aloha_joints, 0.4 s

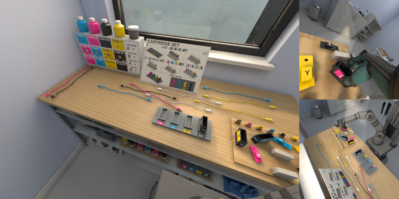R joints 59 35 33 78 -53 89 118, 365 -362 49, 0 0 -100, -74 -67 0, 21, tips 13 22 104, 20 56 105, 6 56 105. Torso joints 378. Base. Camera 15 187 552, 65 25 -72, 36 -93 0
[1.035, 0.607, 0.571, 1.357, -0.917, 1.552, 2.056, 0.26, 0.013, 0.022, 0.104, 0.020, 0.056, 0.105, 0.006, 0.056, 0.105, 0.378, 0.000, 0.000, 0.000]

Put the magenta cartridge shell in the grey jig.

[1.029, 0.512, 0.593, 1.350, -0.882, 1.609, 1.976, 0.07, 0.015, 0.041, 0.098, 0.019, 0.047, 0.102, 0.005, 0.044, 0.101, 0.378, 0.000, 0.000, 0.000]
